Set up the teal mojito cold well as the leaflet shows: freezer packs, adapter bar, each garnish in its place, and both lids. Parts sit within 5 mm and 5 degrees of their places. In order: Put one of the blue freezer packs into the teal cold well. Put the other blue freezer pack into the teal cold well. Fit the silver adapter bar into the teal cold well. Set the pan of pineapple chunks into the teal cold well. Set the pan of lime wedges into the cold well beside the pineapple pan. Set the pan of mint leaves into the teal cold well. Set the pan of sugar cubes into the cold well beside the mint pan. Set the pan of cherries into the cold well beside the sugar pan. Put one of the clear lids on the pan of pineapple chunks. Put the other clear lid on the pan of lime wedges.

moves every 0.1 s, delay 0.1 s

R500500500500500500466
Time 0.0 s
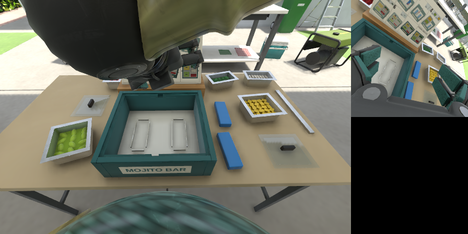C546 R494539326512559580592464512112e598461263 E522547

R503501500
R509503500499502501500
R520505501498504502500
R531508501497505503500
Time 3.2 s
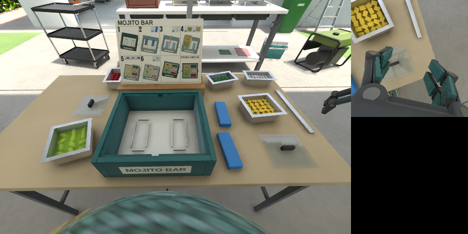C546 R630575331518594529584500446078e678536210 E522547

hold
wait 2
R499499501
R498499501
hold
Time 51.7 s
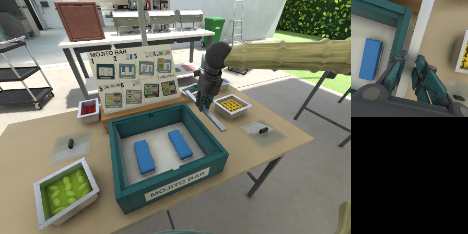C539 R524589383492597521592499540022e638522324 E492539

R455491468
R455491468
R455491467
R456492467
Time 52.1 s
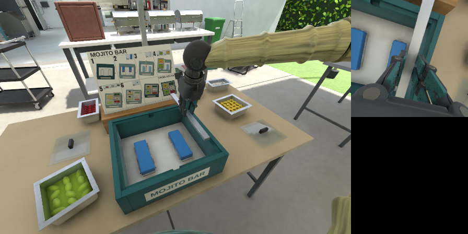C539 R505585368492597521592499540022e624511329 E492539

R456494468
R458500470e462483513
R468515476e468494515
R480529486
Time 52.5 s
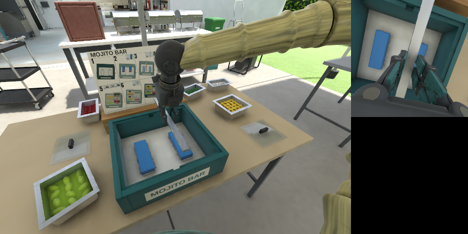C539 R486586354492597521592499540022e609504335 E492539

R491528494500500501500
R498518498
R500508499
hold
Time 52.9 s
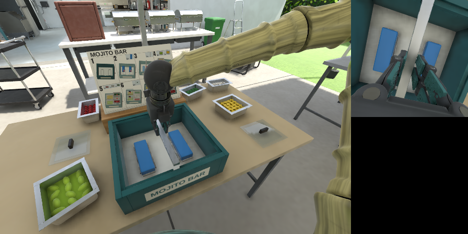C539 R484595352491597521592499540022e605506338 E492539

hold
hold
R500504501501500500500
R501509502502500501500
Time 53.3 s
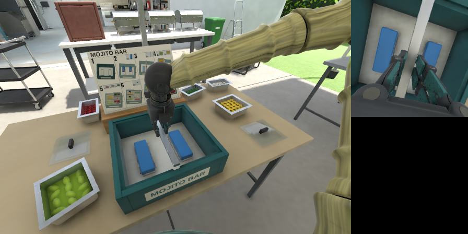C539 R484597352491597522592499540022e605506338 E492539

R501510500502500501500
R502508498
R501506498
R500505499498500499500
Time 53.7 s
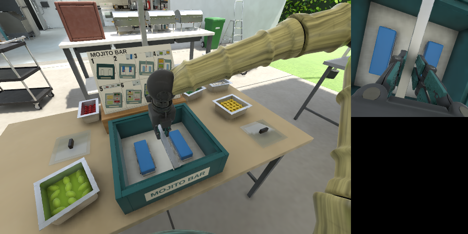C539 R485600352490597524592499540022e605507339 E492539

R499504500
R498503500498500499500
R498502499
R498502499
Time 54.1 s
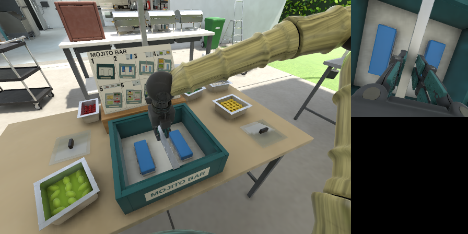C539 R484602352492597521592499540022e603508340 E492539

hold
R498501499
R499503499
R499505499
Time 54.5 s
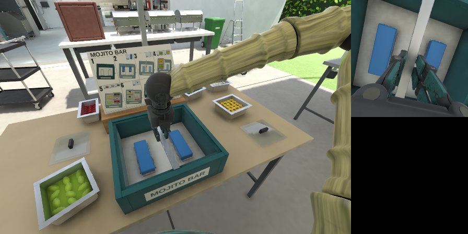C539 R484603352492597521591499541022e603508341 E492539

R499505500
R499504500
hold
R500500499
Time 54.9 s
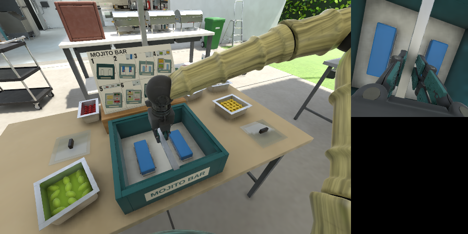C539 R484604352492597521591499540022e602508341 E492539

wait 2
R499500500501500500516
hold
R500500500
R501500500
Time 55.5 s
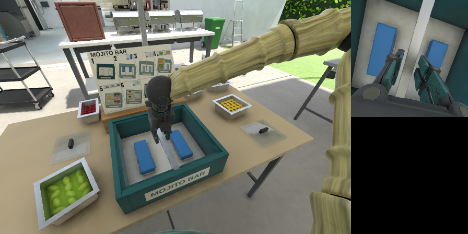C539 R484604352492597521591499541038e603508341 E492539

R501499500
R500494500
R499487500
R499474500
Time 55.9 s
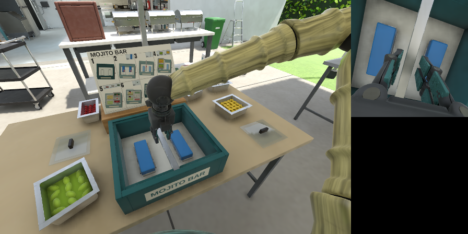C539 R484603352491597521591499540038e603507340 E492539

R502465501500499500495e511493489
R515468508501494499500
R529478517503488497500
R538490521504485496500
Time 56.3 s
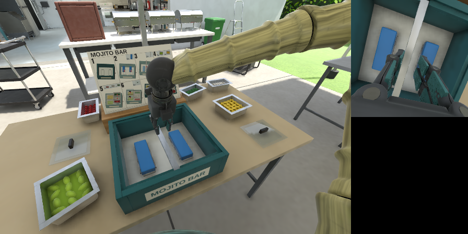C539 R489590355491597522589497546033e613507334 E492539

R541499522504484496500
R541503523504483495500
R542503524504482495500e538525485
R542503524505482495500e540526483
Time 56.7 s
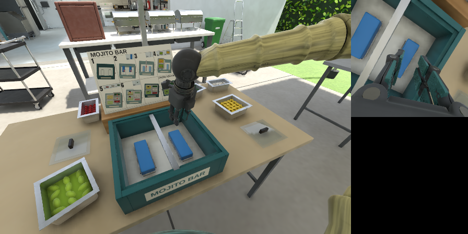C539 R508589366491596526571488569033e631516327 E492539

R543502523505483495500e537525481
R543502523505483495500
R542503523504483495500
R541503523504483495500
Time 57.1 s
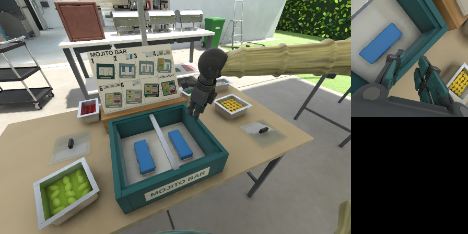C539 R525590376490595530552479583033e647527319 E492539

R541502523505483495500
R541502523505483495500
R541503523505483496500
R541503523505483496500
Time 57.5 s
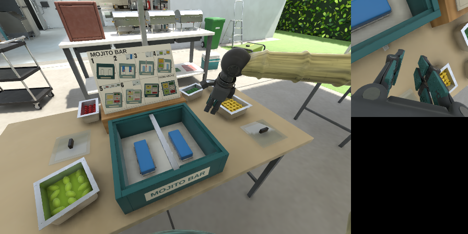C539 R545591387487593534524470592033e658537309 E492539

R542502523505483495500
R542502523505483495500
R541502523504483495500e516522483
R541502523504483495500
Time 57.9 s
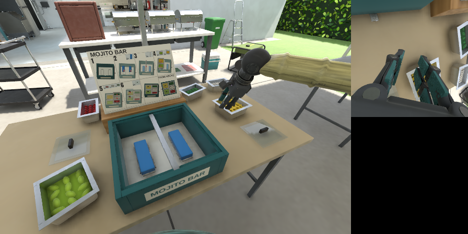C539 R564592398484592536497463593033e666547301 E492539

R541502523505483495500
R541502523505483495500
R542503523505483495500
R541509522505483496500
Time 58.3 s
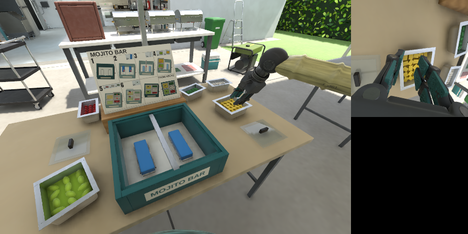C539 R582593409480590538471458586033e671554295 E492539

R537516520504484496500
R526526514503489497500
R513532508502495498500
R505527503501498499500
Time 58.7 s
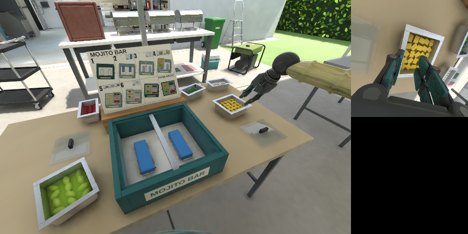C539 R594602415477590538455456578033e673559292 E492539

R501517500
R500508499
R499502499
hold
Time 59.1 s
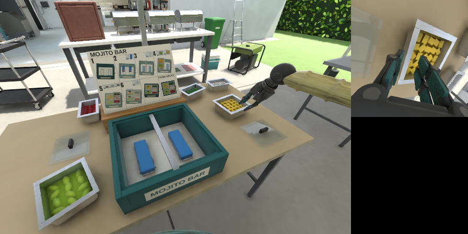C539 R595609416477590538454456577033e673560292 E492539

hold
R498503501501500500500
R497508502
R495516505
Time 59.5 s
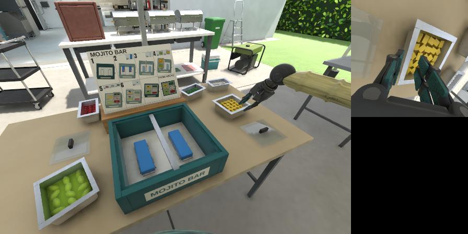C539 R594610416477589539454455577033e673560292 E492539

R494521507501501499500
R495521507
R496517506
R497512505
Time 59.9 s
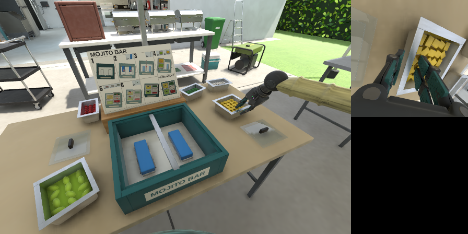C539 R592618419478589539455455577033e671560296 E492539

R497507503
R498502501
hold
R500499500500500500467
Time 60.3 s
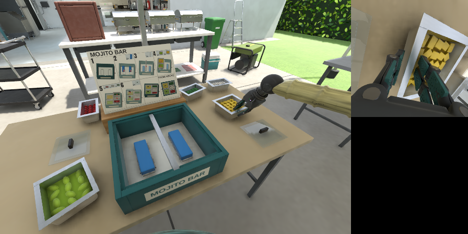C539 R592621420478589540455455577033e671560297 E492539

hold
hold
hold
hold
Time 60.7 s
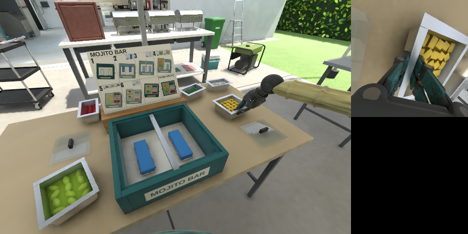C539 R592621420478589540455454577013e671560297 E492539

hold
R499496500
R499493500
R499487499
R499479499
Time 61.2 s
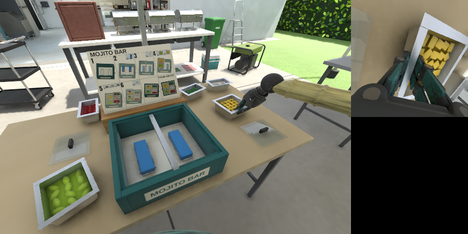C539 R592619420478590538454456578013e670559297 E492539

R499469500
R498461499
R495458497e501497497
R490458495
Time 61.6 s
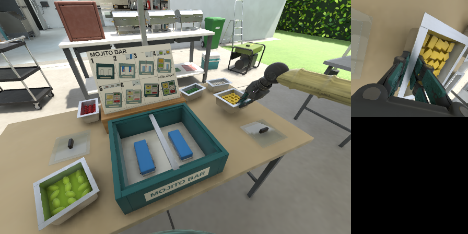C539 R591605419479590538454456577013e670556297 E492539

R481462491
R473465486
R465472481502501501500
R459479477
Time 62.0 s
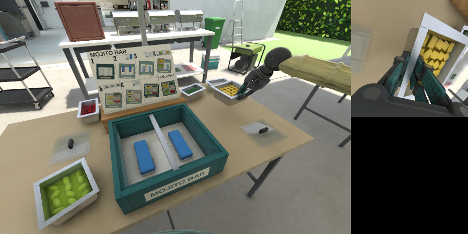C539 R580591414479590539455456578013e669552298 E492539

R455487475501501501500
R454491475
R453491475501501501500
R453491474
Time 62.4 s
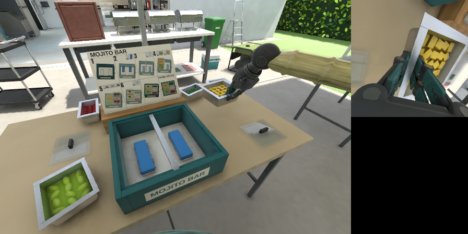C539 R558587401480590539457456579013e664545303 E492539

R453492474
R453492474501501501500
R453491474e484484517
R453491474502501501500e482484518
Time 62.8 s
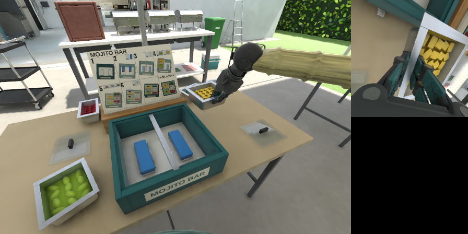C539 R541585391481590540458456579013e657537310 E492539

R454493474e479479517
R454492474501501501500e476476518
R453491474
R453492474
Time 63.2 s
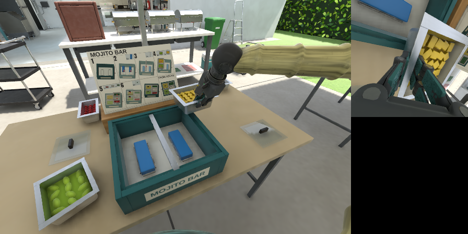C539 R520583380482590540460456580013e646526319 E492539

R454492474501501501500
R454492474
R453491475502501501500
R453492474
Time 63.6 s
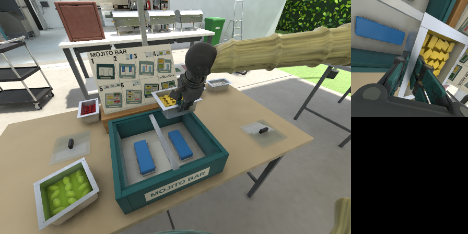C539 R500580368483590540461456581013e629513327 E492539

R454492474e459478516
R454492474501501502500
R454492474
R454492474502501501500
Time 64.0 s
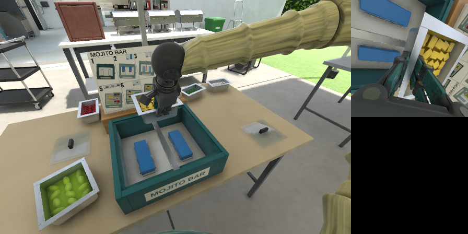C539 R478578355483590541463456582013e609503333 E492539

R456497475
R459505478
R472517485501500501500
R485526491e476505512
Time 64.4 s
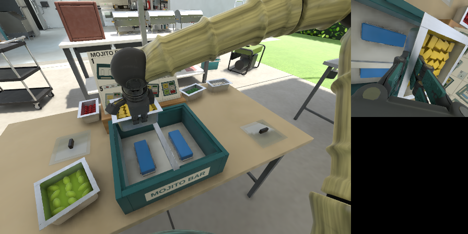C539 R464581347483590541463456582013e588495337 E492539

R495524496
R500515499
R501505499
hold
